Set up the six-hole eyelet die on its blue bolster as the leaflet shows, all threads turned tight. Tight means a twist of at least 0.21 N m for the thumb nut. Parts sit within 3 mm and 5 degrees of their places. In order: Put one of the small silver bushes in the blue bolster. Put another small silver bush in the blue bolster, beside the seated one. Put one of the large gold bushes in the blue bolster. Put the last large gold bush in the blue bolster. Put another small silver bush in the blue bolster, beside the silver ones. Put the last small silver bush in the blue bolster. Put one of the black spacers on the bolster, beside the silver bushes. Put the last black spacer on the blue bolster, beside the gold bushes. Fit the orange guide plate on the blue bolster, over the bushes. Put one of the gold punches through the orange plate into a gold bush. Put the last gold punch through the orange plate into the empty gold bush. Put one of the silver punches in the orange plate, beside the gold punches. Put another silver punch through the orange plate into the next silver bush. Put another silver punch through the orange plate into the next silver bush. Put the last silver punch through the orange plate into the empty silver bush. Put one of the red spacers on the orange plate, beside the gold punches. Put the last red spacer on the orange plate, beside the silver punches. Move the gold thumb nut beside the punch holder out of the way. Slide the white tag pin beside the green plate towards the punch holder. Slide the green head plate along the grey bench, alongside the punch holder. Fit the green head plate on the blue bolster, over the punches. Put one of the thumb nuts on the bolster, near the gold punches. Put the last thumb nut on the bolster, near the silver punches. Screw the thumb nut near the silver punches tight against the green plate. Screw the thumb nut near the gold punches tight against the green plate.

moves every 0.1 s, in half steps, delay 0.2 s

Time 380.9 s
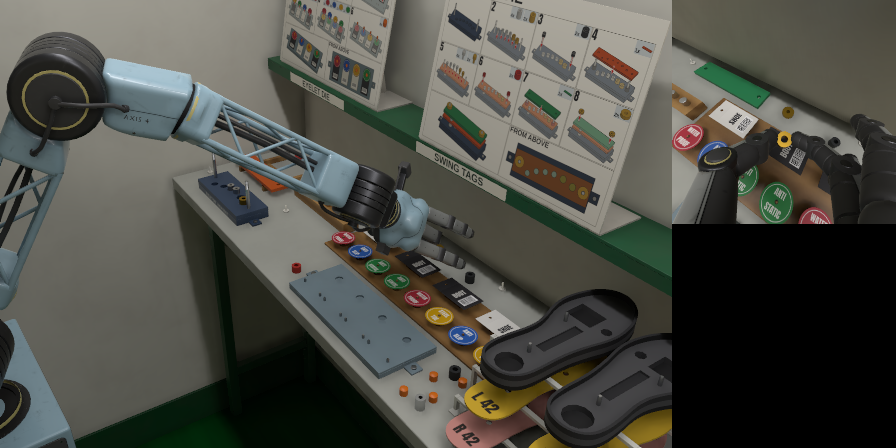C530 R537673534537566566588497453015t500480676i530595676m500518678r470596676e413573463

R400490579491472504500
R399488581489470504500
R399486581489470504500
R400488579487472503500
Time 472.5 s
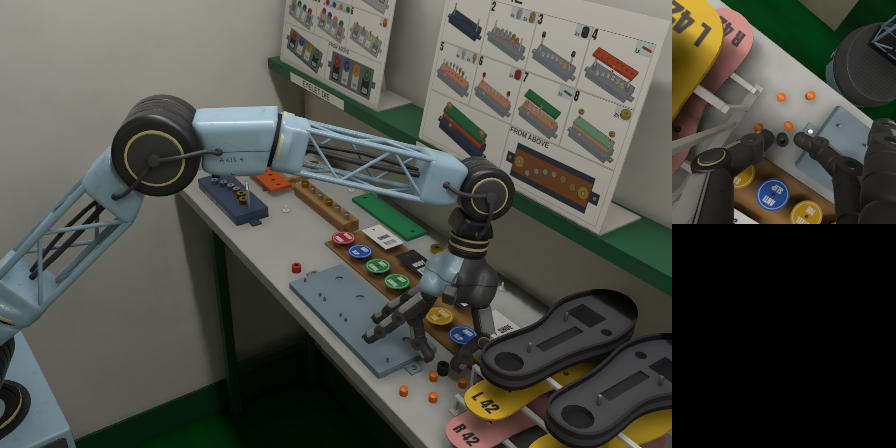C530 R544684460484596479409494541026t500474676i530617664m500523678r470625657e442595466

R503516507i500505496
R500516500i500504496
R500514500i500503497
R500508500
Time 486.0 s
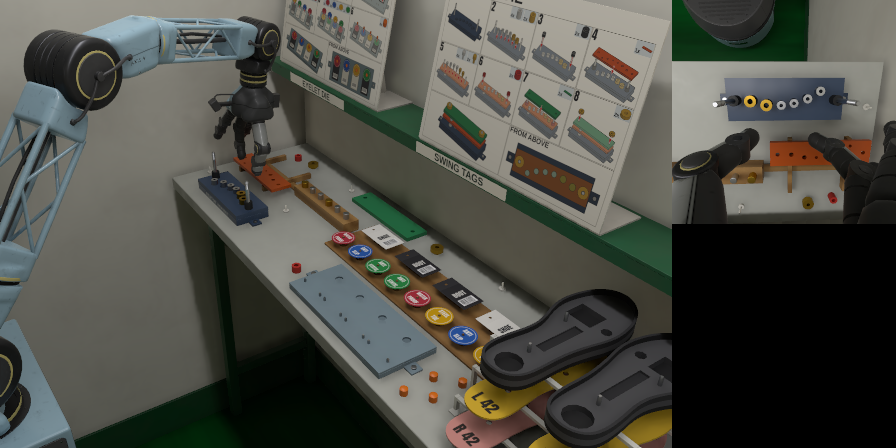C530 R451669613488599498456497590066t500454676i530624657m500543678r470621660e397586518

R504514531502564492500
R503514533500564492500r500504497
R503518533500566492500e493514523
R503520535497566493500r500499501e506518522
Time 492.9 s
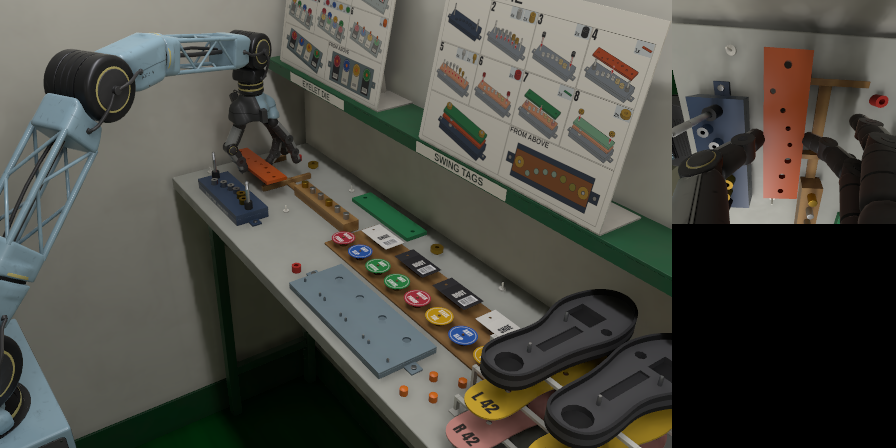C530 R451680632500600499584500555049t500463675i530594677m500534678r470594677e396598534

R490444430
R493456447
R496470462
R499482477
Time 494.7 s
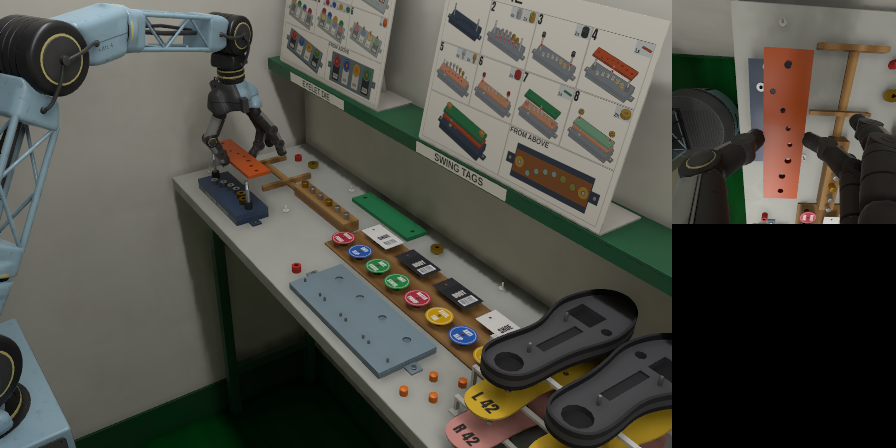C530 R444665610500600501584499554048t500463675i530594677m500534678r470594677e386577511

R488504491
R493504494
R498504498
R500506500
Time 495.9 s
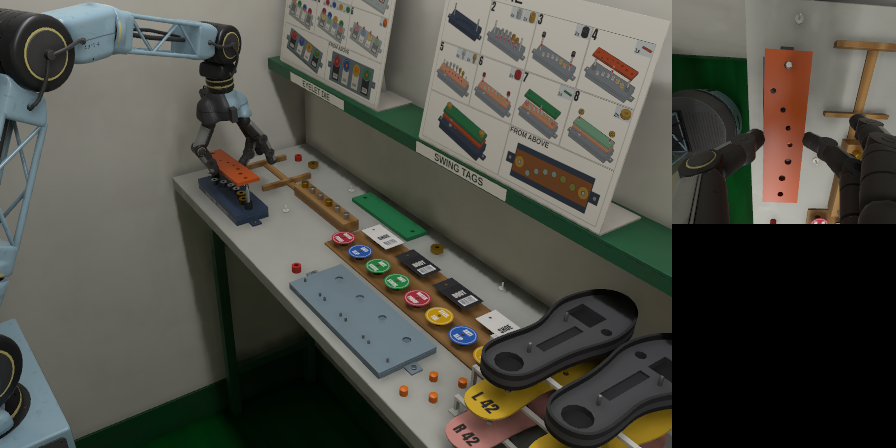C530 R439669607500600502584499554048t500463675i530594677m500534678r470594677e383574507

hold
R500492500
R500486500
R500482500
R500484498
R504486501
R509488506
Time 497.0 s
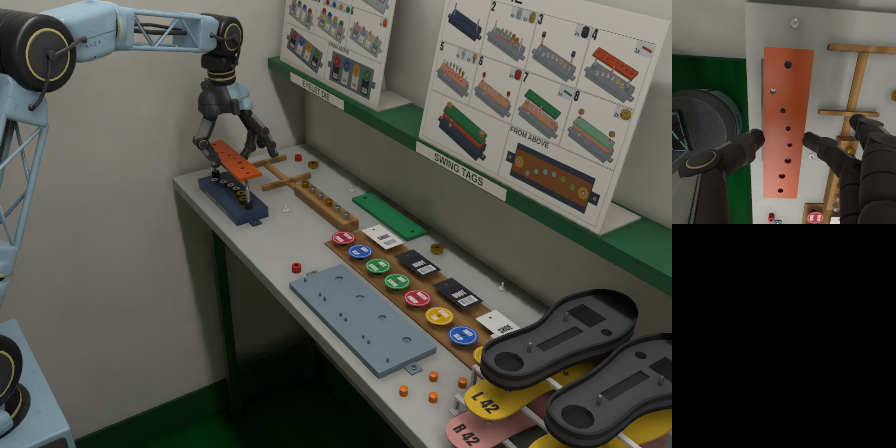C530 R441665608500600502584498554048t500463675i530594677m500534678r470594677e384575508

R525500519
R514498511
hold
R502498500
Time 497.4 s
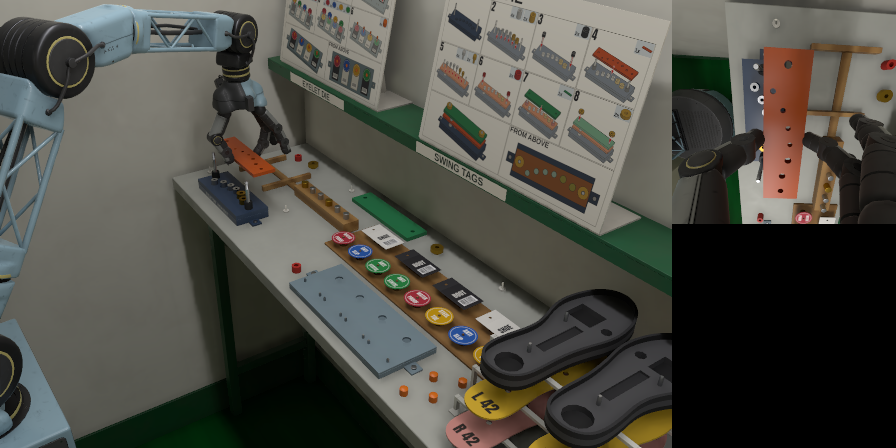C530 R447665613500600502584499554048t500463675i530594677m500534678r470594677e389580513

hold
hold
hold
hold
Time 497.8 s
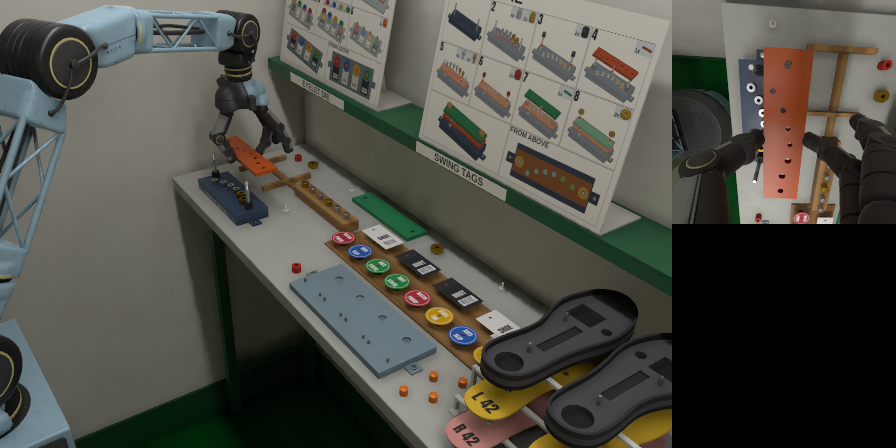C530 R449665614500600502584499554048t500463675i530594677m500534678r470594677e389580514

hold
R493498494
R484498487
R474496478
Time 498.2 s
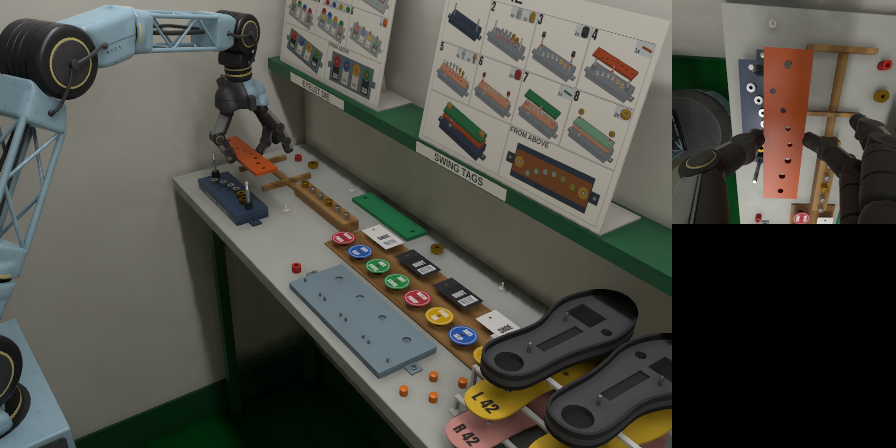C530 R449665614500600502584498554048t500463675i530594677m500534678r470594677e389580514

R468496475
R468502475
R472508478
R481508484
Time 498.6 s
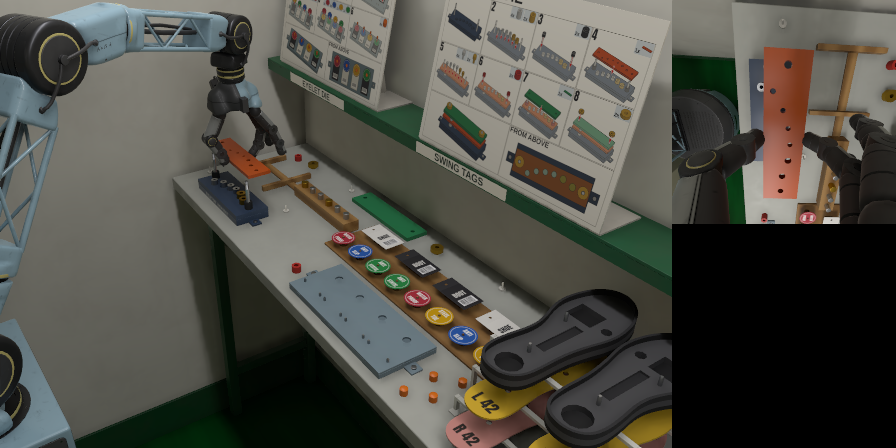C530 R444665610500600502584498554048t500463675i530594677m500534678r470594677e386577510

R488504489
R493502494
R496504497
R500506500
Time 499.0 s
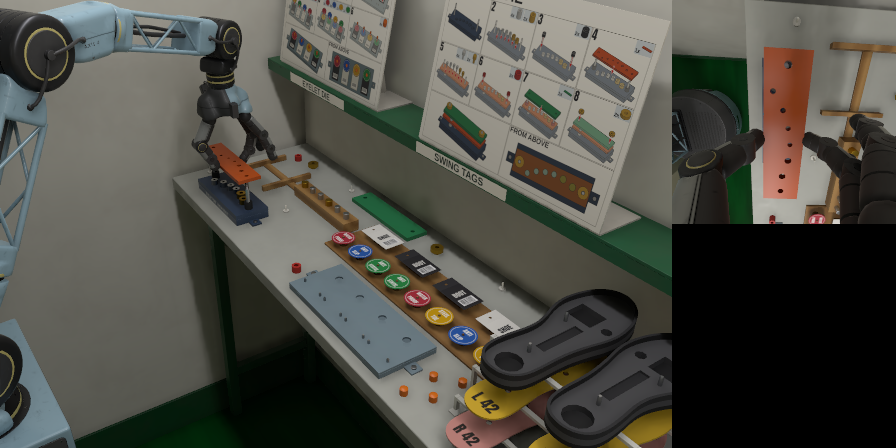C530 R440667607501600502584498554048t500463675i530594677m500534678r470594677e383574507

R500508500
R500506500
R500506500
hold
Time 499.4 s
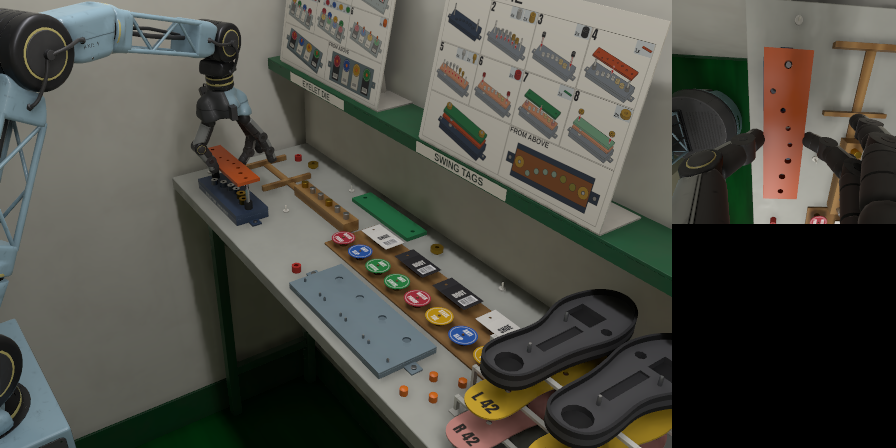C530 R439668607500600502584498554048t500463675i530594677m500534678r470594677e383574507

hold
hold
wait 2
R500492498
R500486498
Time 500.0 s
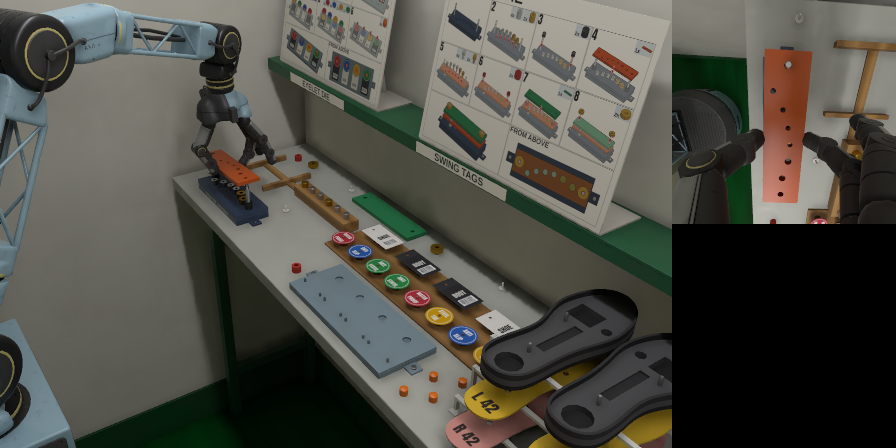C530 R439669607500600502584499554048t500463675i530594677m500534678r470594677e383574507

R500482498
R500482498
R504484501
R509486504
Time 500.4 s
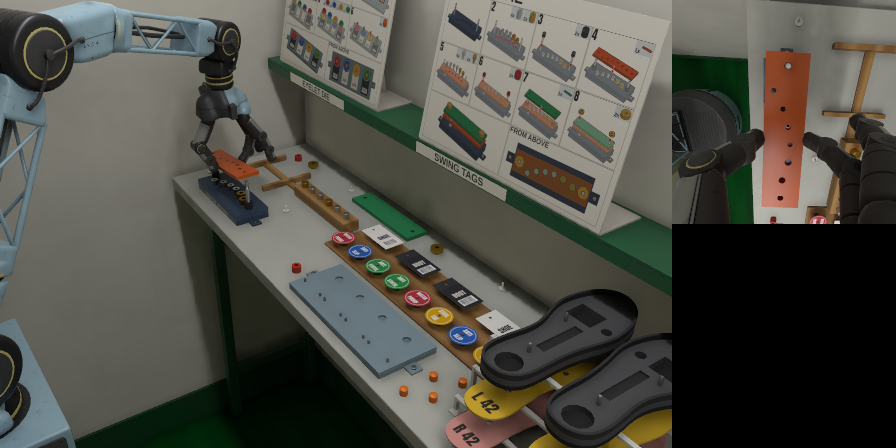C530 R439667607500600502584498554049t500463675i530594677m500534678r470594677e383574507

R522492513
R532492521
R537496526t500513497m500483495
R535502526t500510499m500491498
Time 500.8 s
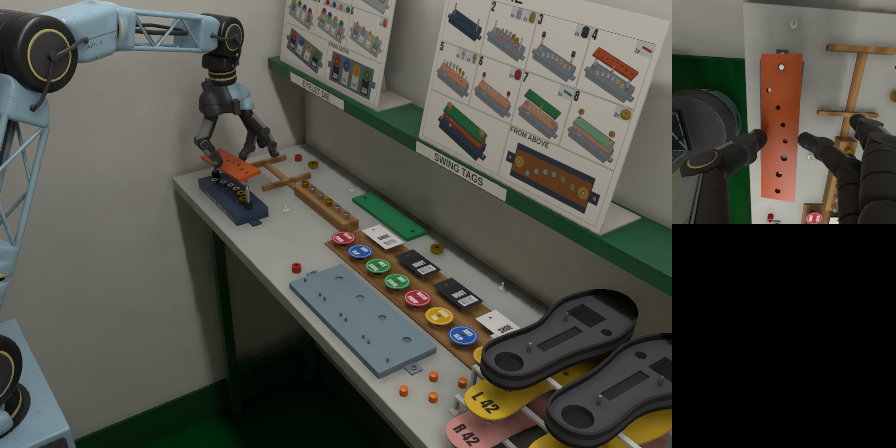C530 R442665609500600502584498554030t500469674i530594677m500522675r470594677e384575508

R527502520t500495503i500531480m500509505r500530480
Rt500495503m500508505
Rt500498503m500504505r500525483
Rt500502501i500508493
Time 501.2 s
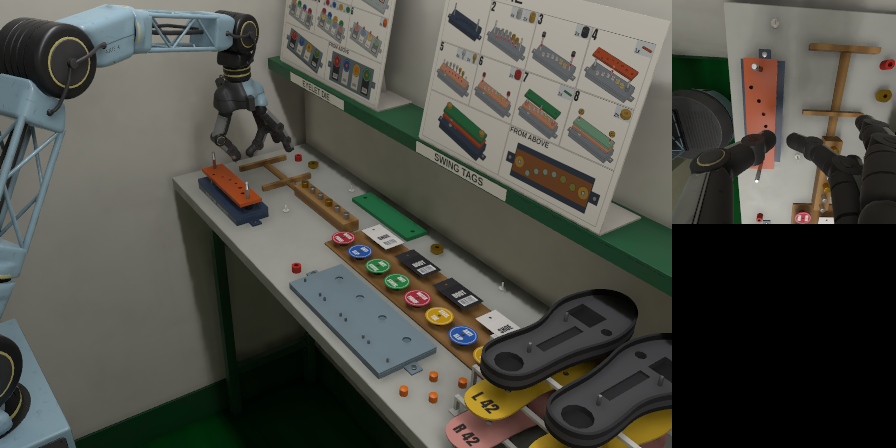C530 R448665613500600502584499554018t500476674i530610669m500517675r470609669e389579513

Rt500504501m500496501
Rt500505500m500494500
Rt500505500m500494499
Rt500505500m500494499
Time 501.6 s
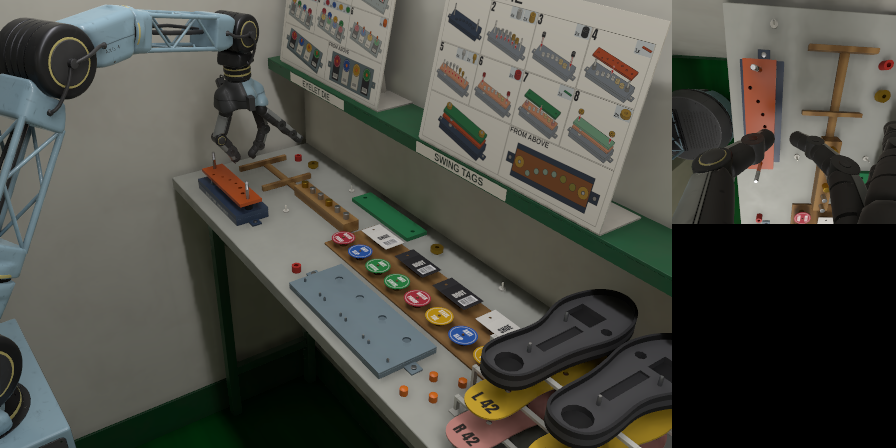C530 R448665613500600502584499554018t500476676i530624657m500517679r470625657e389580514

Rt500505500m500494500
Rt500505500m500495500
Rt500505500m500495500
R506500499500502500500t500499500m500507500
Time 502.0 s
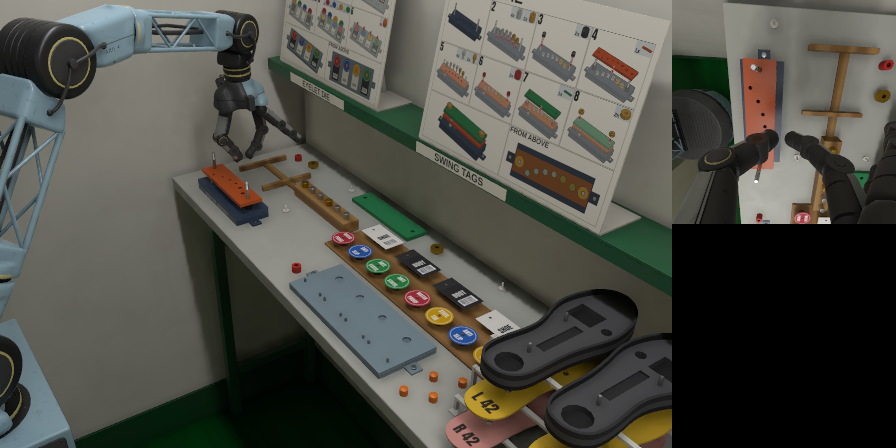C530 R448665613500600502584498554006t500481676i530625657m500510678r470625657e389580513

R520500500500506500500t500495500m500511500
R539506500500514500500t500491500m500514500
R561518501500526500500t500493500
R577530502498540502500
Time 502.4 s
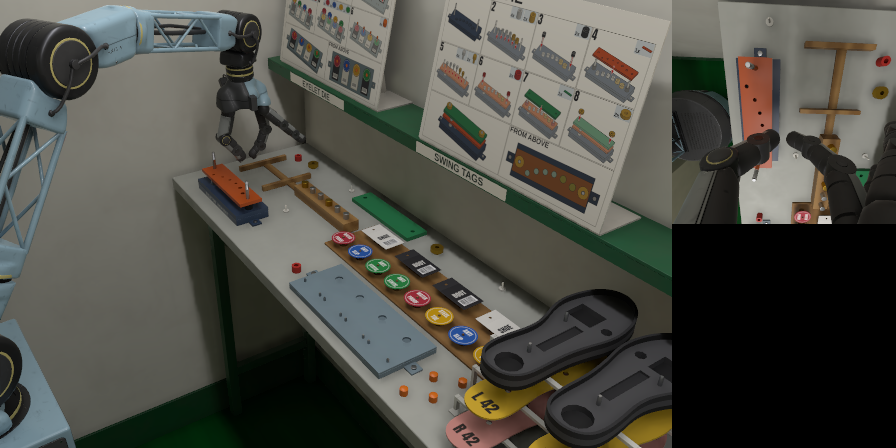C530 R451665613500600502586498552011t500481676i530625657m500515678r470625657e390580514

R589540502498554502500
R592544501498558500500
R584540499500552500500
R571534501500540500500
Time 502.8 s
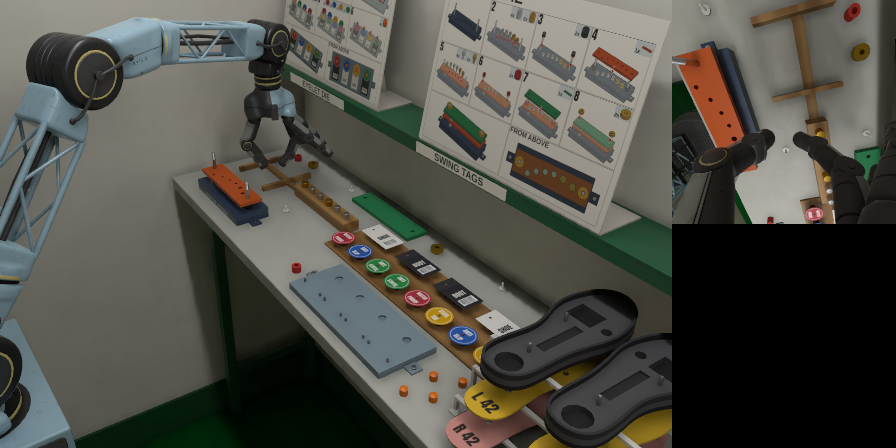C530 R467671614500600500597500523024t500476676i530625657m500522678r470625657e397587520

R555526501500526500500
R535518501500514498500
R515508499
hold
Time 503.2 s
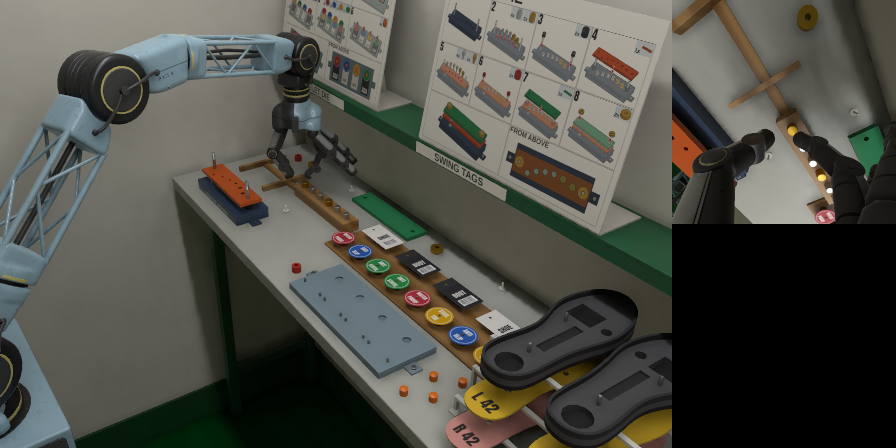C530 R480678614499600500600501498024t500475676i530625657m500522678r470625657e405596526

hold
hold
hold
R508502500
R513506499
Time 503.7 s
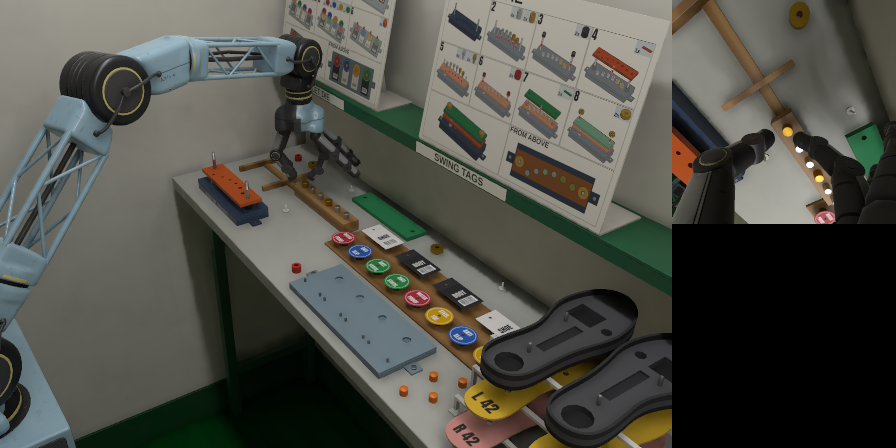C530 R481678614500600500600500496024t500475676i530625657m500522678r470625657e405596527

R511512498
R504514501
R500514500
R500514500
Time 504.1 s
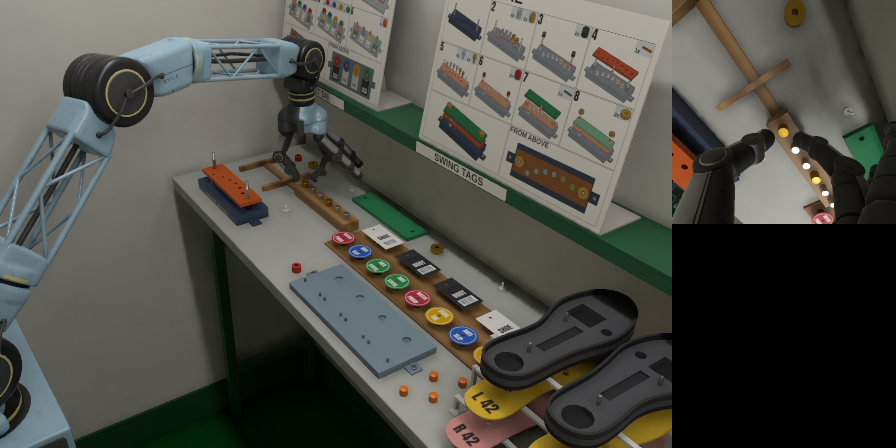C530 R483680613500600500600500497024t500475676i530625657m500522678r470625657e406597527

R500510498
R500506500
hold
R500500500
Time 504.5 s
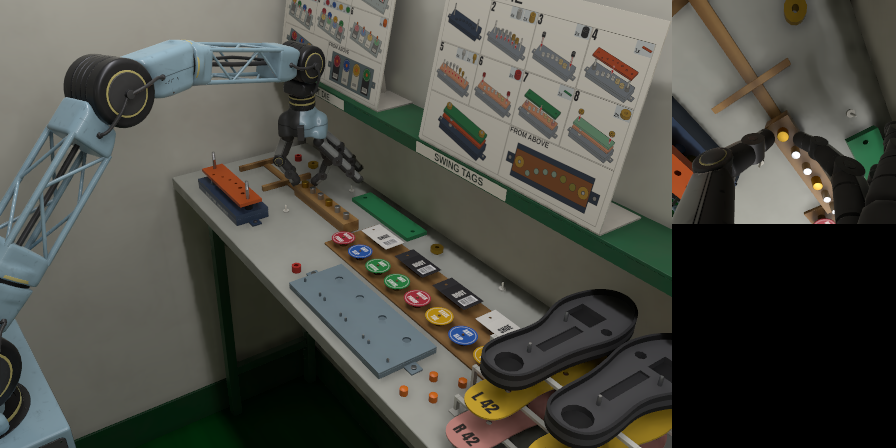C530 R483682614500600500600500497024t500475676i530625657m500522678r470625657e407598528

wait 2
Rt500504500m500496500
Rt500505500m500495500
Rt500505500m500495500
Rt500505500m500495500
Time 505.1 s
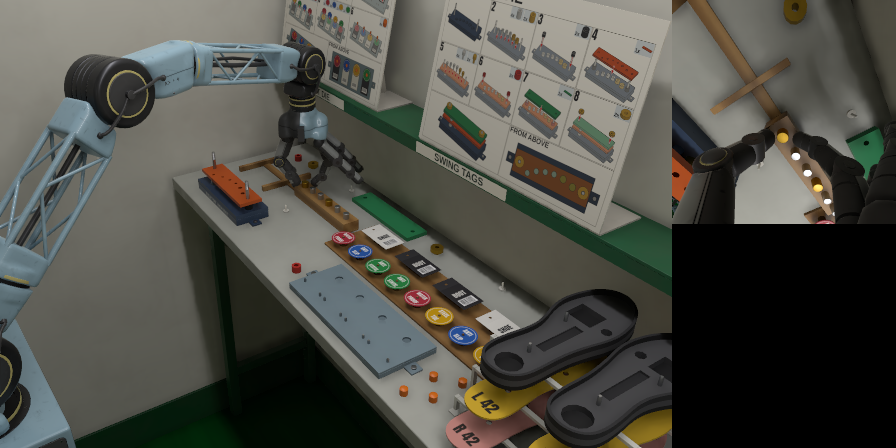C530 R483683614500600500600500496021t500477676i530625657m500521678r470625657e407598528

Rt500505500m500495500
Rt500501500m500499500
Rt500503498i500498502m500495497r500498501
Rt500506497i500493506m500491496r500494505
Ri500493506r500493506
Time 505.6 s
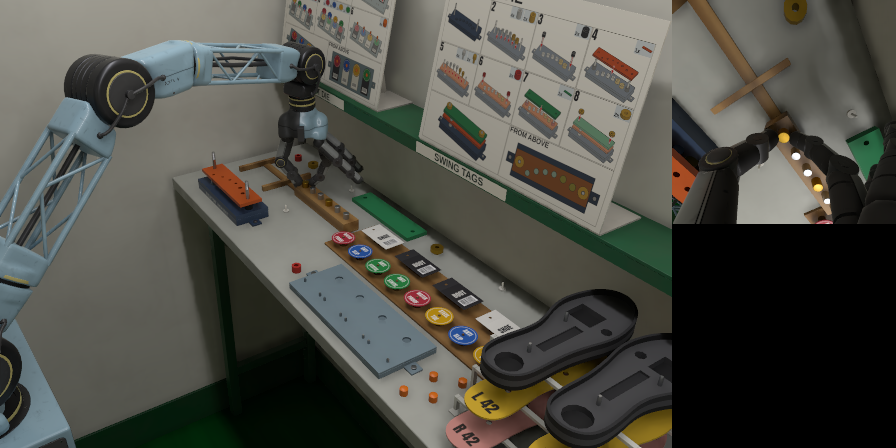C530 R483683614500600500600500496013t500480676i530625657m500517679r470625657e407598528

Ri500492506r500492506
Ri500492506m500491497r500492506
Ri500492506r500492506
Ri500492505r500492505
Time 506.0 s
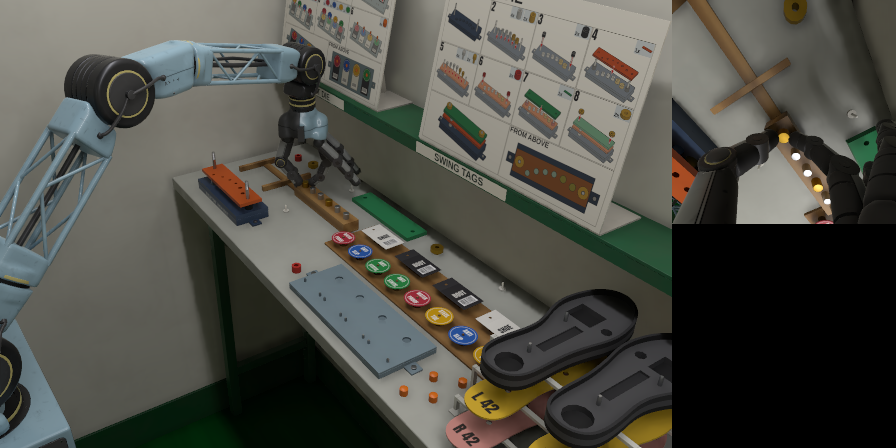C530 R483683614500600500600500496012t500481676i530618663m500516678r470618663e407598528

Ri500492505r500492505
Ri500492505r500492505
R500498500i500492505r500492505
R500496500i500492505r500492504
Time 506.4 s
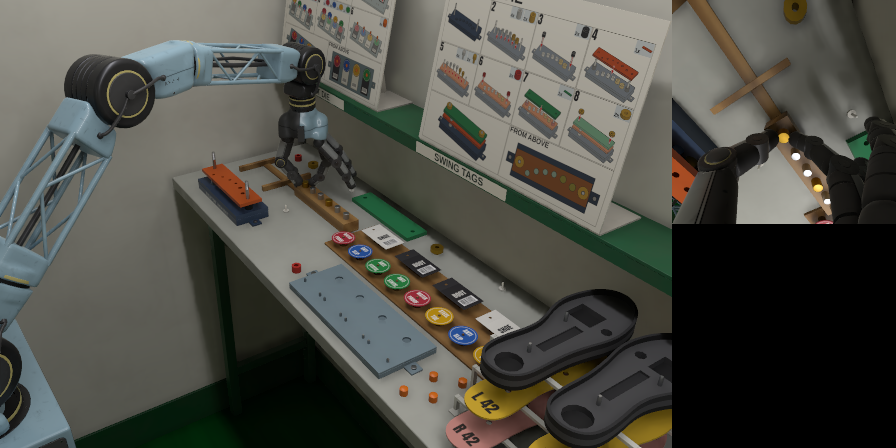C530 R483683614500600500600500496012t500481676i530608669m500516678r470608670e407598528

R500490498
R500482498
R500474500i500499500r500496502
R500468500
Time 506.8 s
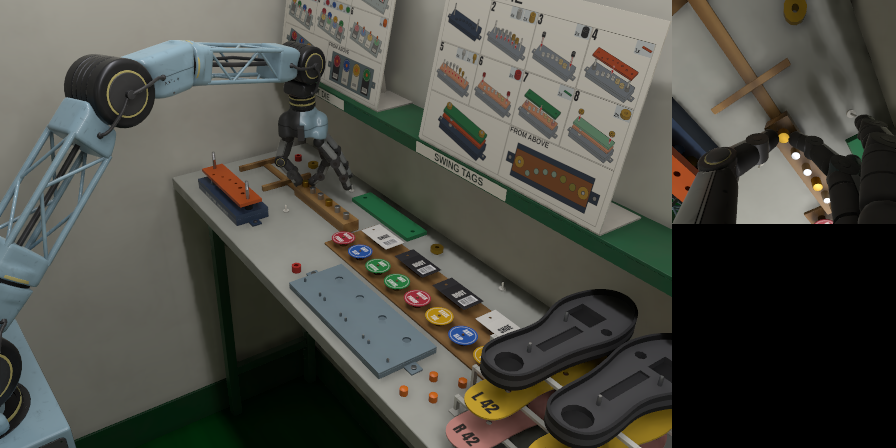C530 R483682614500600500600500496012t500481676i530599675m500516678r470598675e407598528

R498464498
R493464494i500498500r500499500
R478472487500498502500
R459482473i500497501
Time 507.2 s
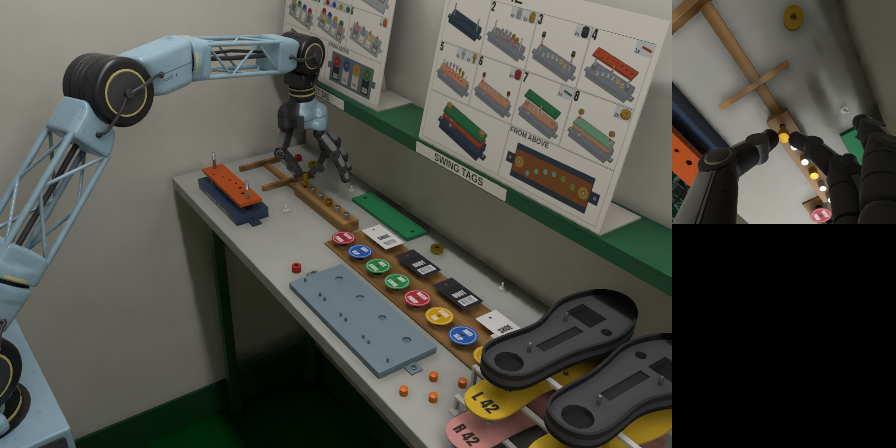C530 R483676613500600500600500496012t500481676i530598675m500516678r470595676e406597527

R436490456500496500500
R416490444500494500500
R404484439500492500500
R403476437500490500500
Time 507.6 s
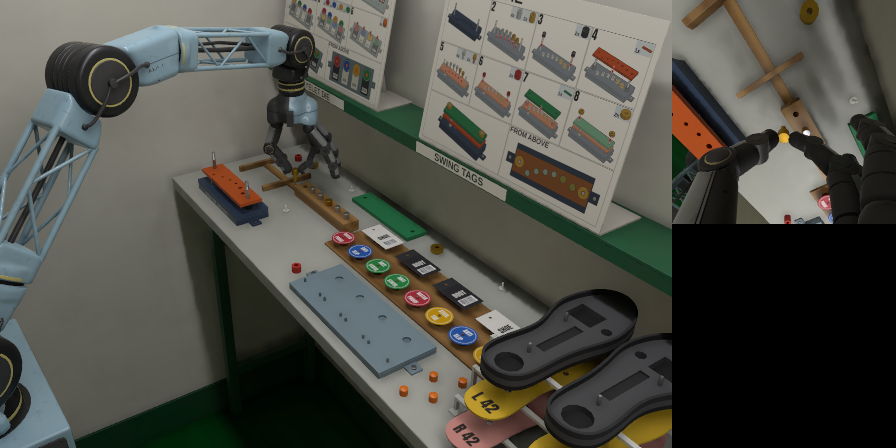C530 R475672608500600500600500498012t500481676i530595676m500516678r470594676e400589521

R410474442
R423482449498494502500
R446500466
R473516484
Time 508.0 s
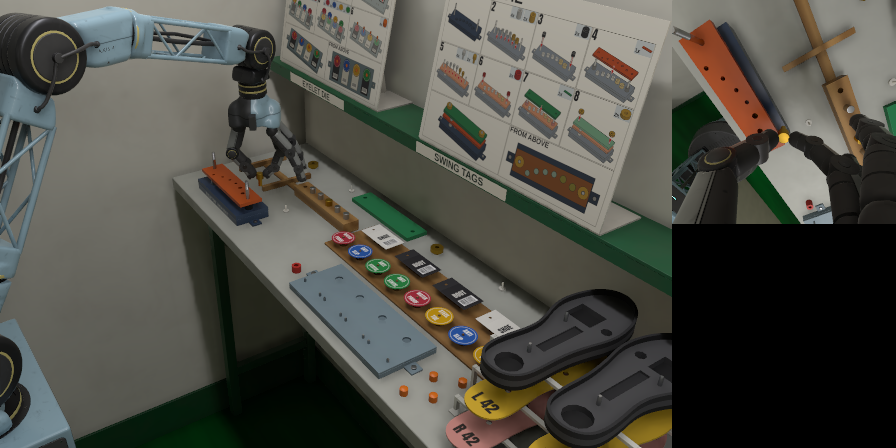C530 R456668596501600501600499504012t500481676i530594676m500516678r470594676e386575506

R495522497
hold
hold
hold
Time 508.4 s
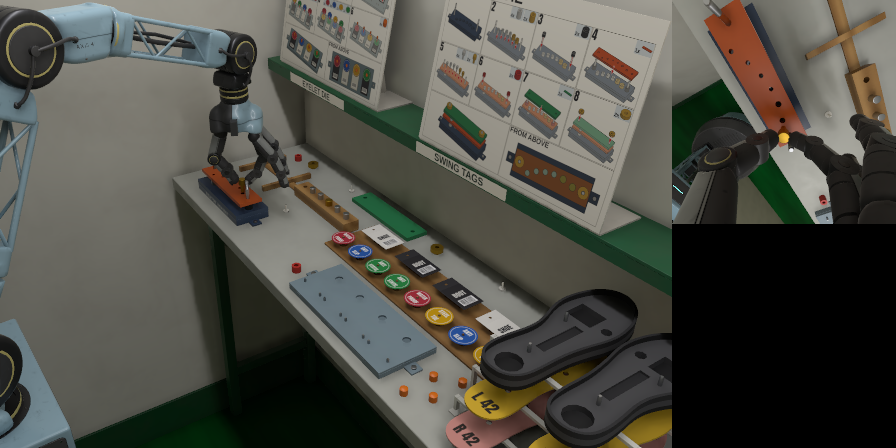C530 R449670592500600500600500505012t500481676i530594676m500516678r470594676e382572502

hold
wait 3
R498500508
R495502513
R495502515
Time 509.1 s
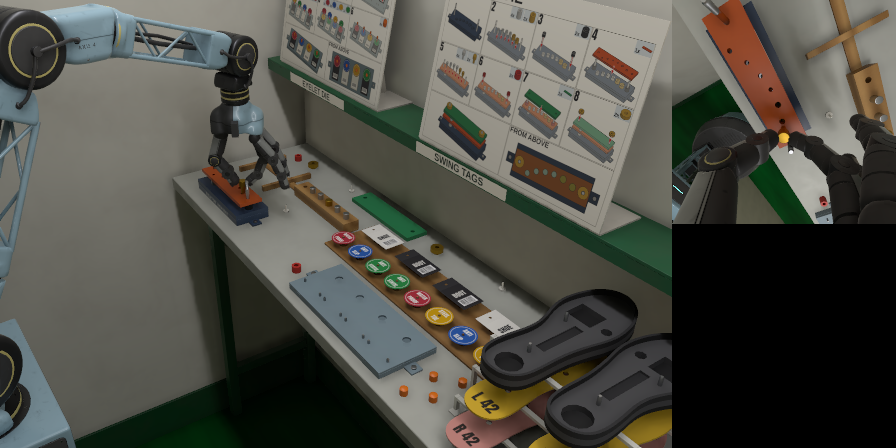C530 R449671592500600500600500505012t500481676i530594676m500516678r470594676e382572502

R496502509
hold
R500502500
R500502498
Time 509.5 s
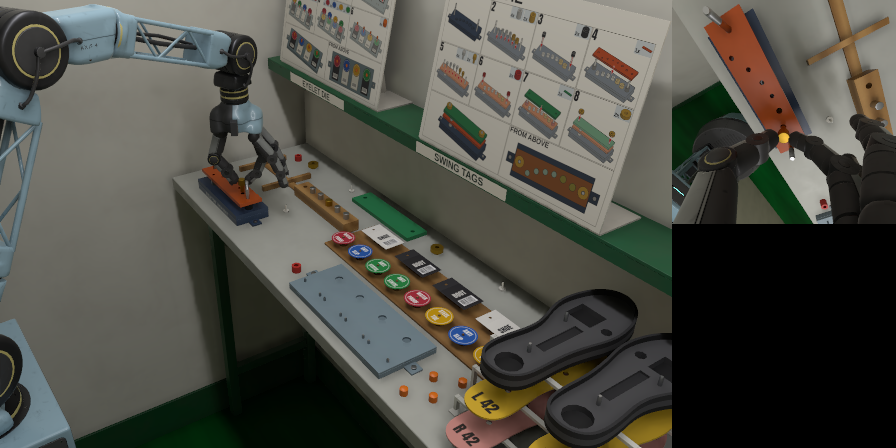C530 R448671594500600499600500505012t500481676i530594676m500516678r470594676e383573504

R501504496
R501506496
R501506496
R500504498
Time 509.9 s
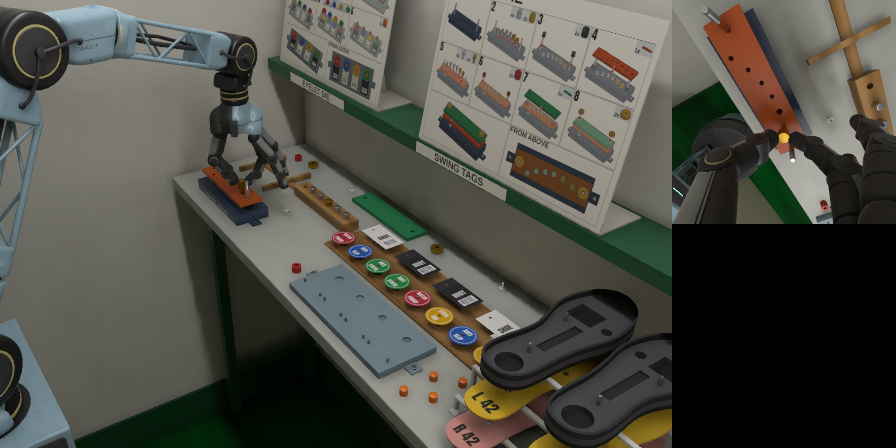C530 R448672594500600500600500505012t500481676i530594676m500516678r470594676e383573504

R500504500
R500502500
hold
hold
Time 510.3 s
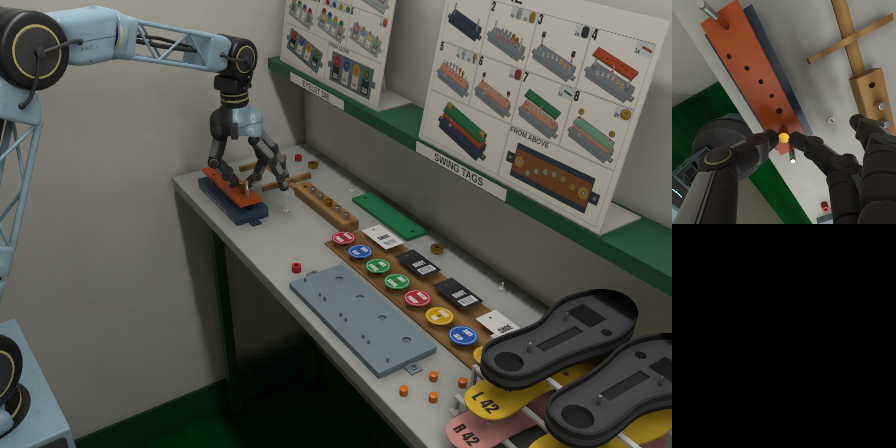C530 R448673594500600500600500505012t500481676i530594676m500516678r470594676e383573504

hold
hold
R500502500
R500506500
R500510500
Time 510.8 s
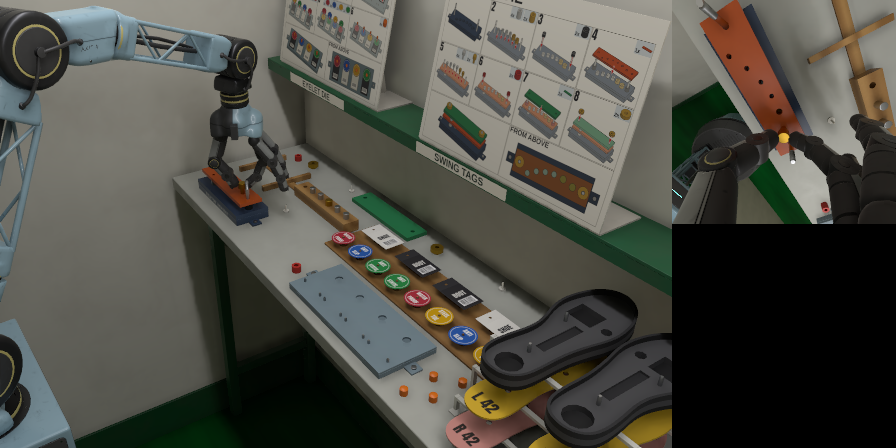C530 R448673594500600500600500505012t500481676i530594676m500516678r470594676e383573504

R500510500
R500508500
R500508500
R500506500
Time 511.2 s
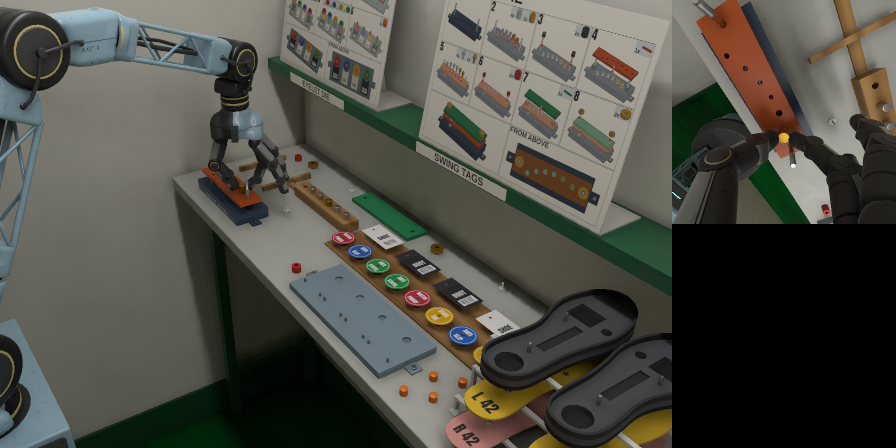C530 R448675594500600500600500505012t500481676i530594676m500516678r470594676e383573504

R500506500
R500504500
hold
hold
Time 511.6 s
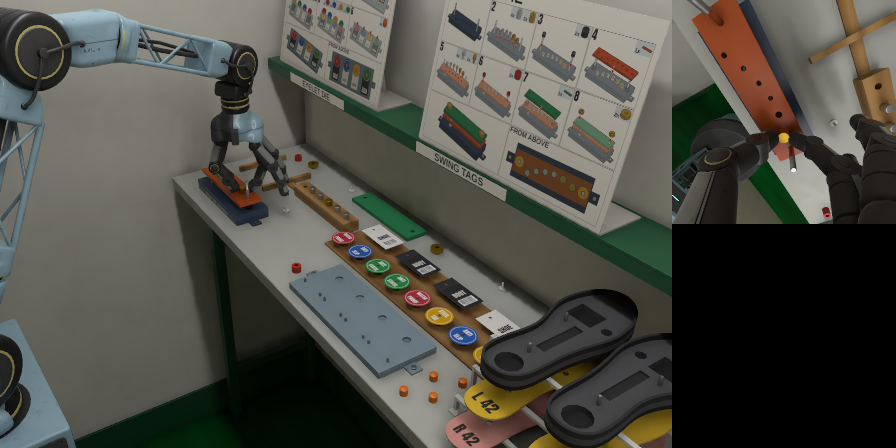C530 R448676594500600500600500505012t500481676i530594676m500516678r470594676e383573505

hold
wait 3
Rt500503499m500496499
Rt500499500m500499500
Rm500501500
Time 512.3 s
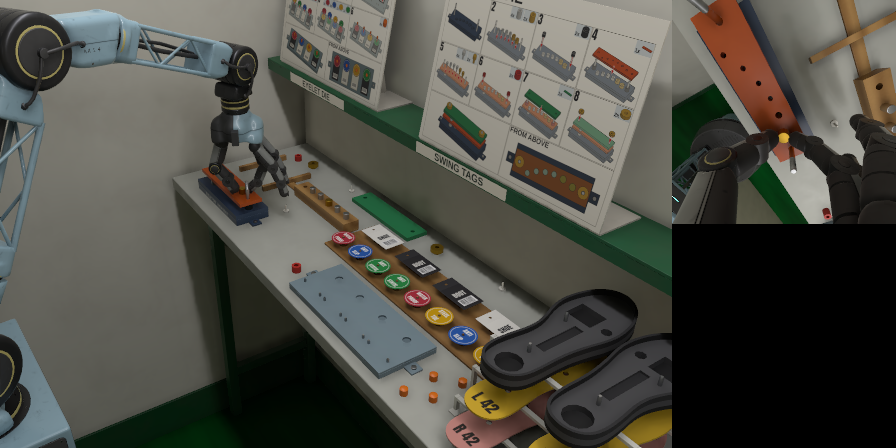C530 R448676594500600500600500505012t500481676i530594676m500516678r470594676e383573505

Rt500499500
Rt500499500m500501500
Rt500499500m500501500
Rt500496500m500504500
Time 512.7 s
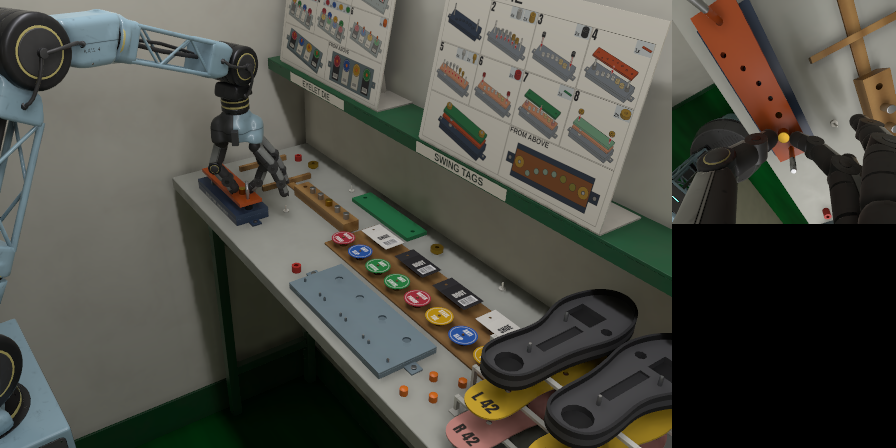C530 R448676594500600500600500505015t500479676i530594676m500518678r470594676e383573505

hold
Ri500513494r500513494
Ri500517491m500502500r500517491
Ri500517490r500520488
R500498498i500516489r500516489
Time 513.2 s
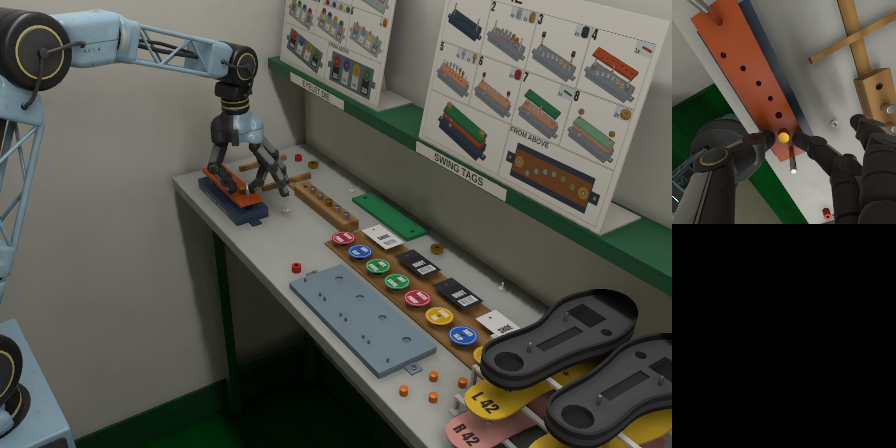C530 R448676594500600500600500505022t500476676i530597675m500521678r470597675e383573505

Ri500514489r500513490
R500498500i500511492r500509493
Ri500506495
hold
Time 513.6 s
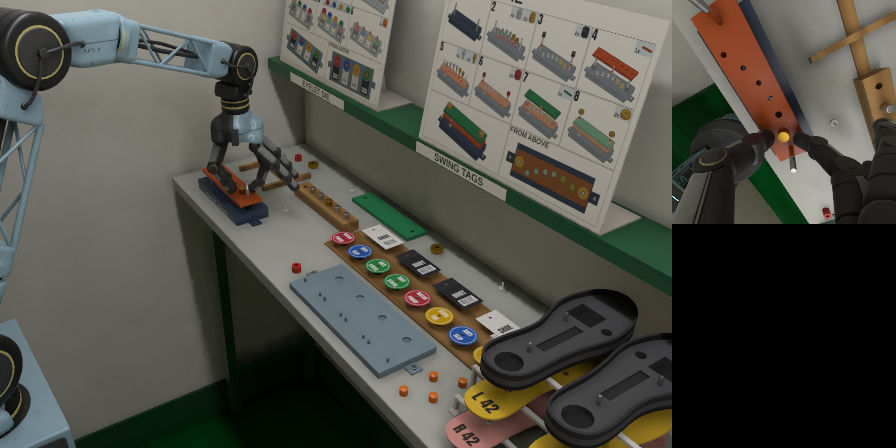C530 R448676594500600500600500505024t500475676i530618662m500522678r470619662e383573504

Ri500501499r500501499
R500490500502500500500
R502472502
R518462510508500500500
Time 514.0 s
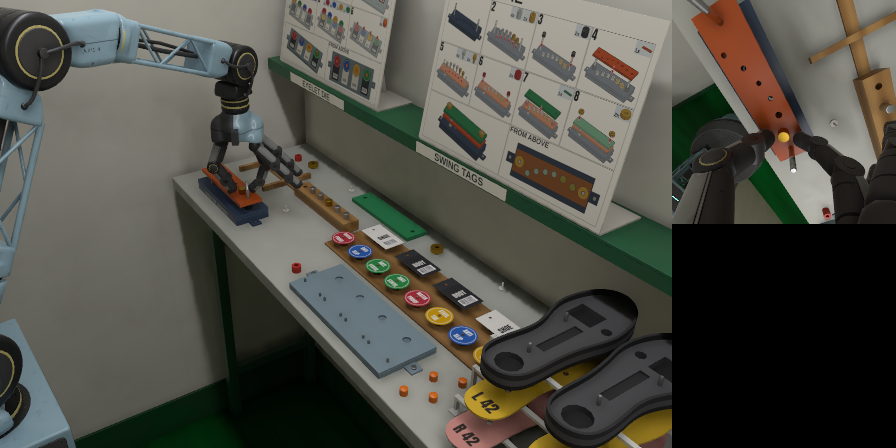C530 R448676594500600500600500505024t500475676i530624657m500522678r470624657e383573505

R547464520518502500500r500502498
R582484517518504502500
R611506499512506500500
R630526486500508500500
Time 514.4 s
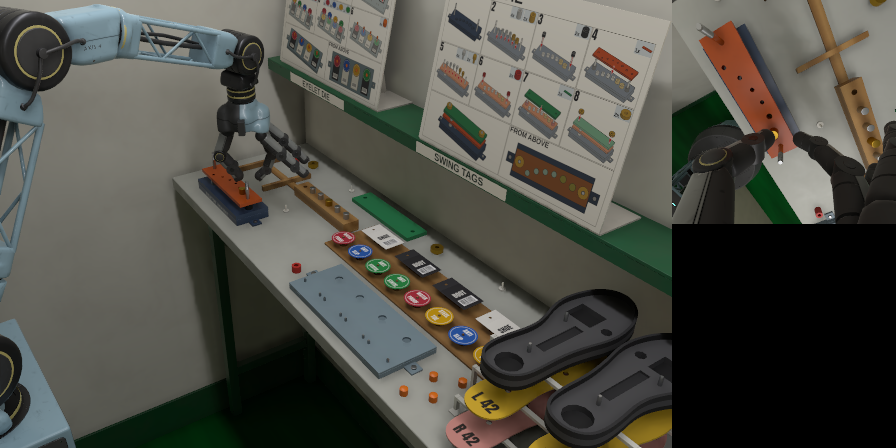C530 R454669597500600508600500505024t500475676i530625657m500522678r470623659e384573503

R634532477490510500500
R625532479486510499500
R608530482488506500500
R583522485492504498500
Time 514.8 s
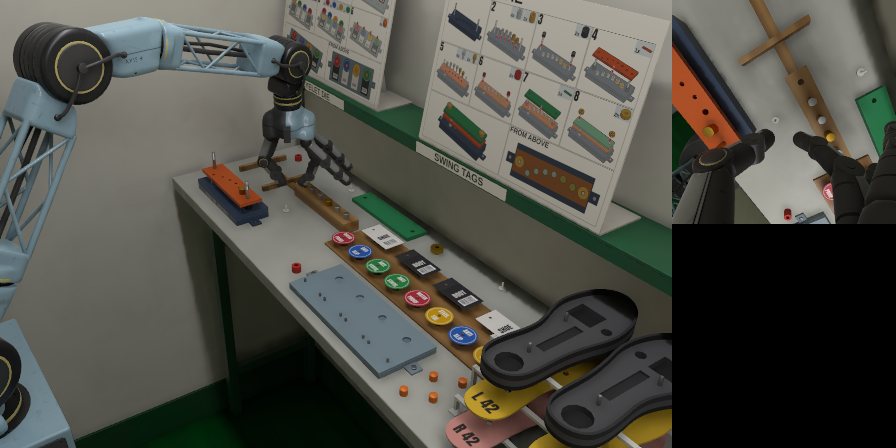C530 R479674594499600506600501499024t500475676i530625657m500522678r470623659e397580509

R557518489494502499500
R531512496
hold
hold
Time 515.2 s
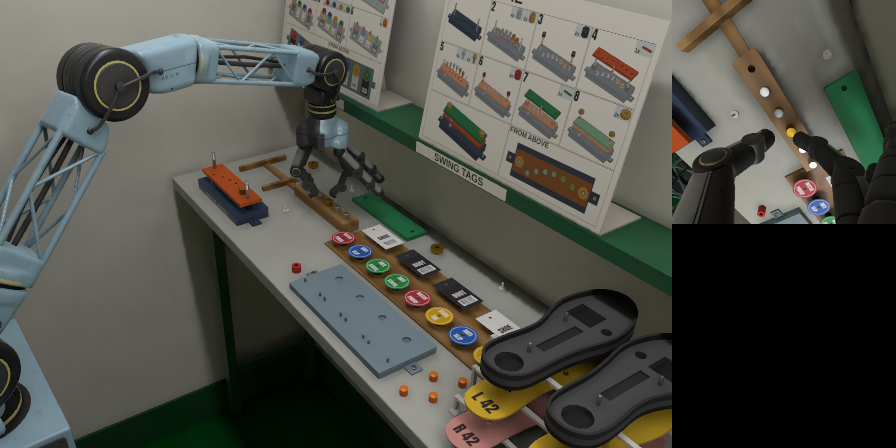C530 R495678591499600500600501497024t500475676i530625657m500522678r470623659e409590516

R498498500
hold
hold
hold
R506502499
